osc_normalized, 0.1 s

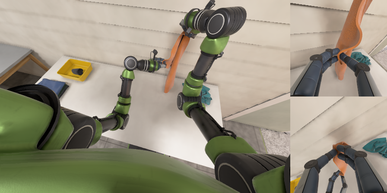R 665 -78 1371, 75 0 -66, -29 -90 -33, 0, tips 0 -13 145, 12 3 146, -12 4 145. L 620 15 1191, 78 -48 -39, -50 -86 8, 0, tips 0 8 146, 12 -6 148, -12 -7 148. Base. Camera 98 15 1645, 47 11 -88, 22 -97 0

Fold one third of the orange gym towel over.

[0.002, 0.030, -0.007, 0.000, 0.000, 0.000, 1.00, 0.000, 0.000, 0.000, 0.000, 0.000, 0.000, 0.000, 0.000, 0.000, 0.005, 0.070, 0.033, -0.005, 0.024, 0.050, 1.00, 0.000, 0.000, 0.000, 0.000, 0.000, 0.000, 0.000, 0.000, 0.000, 0.000, 0.000, 0.000]
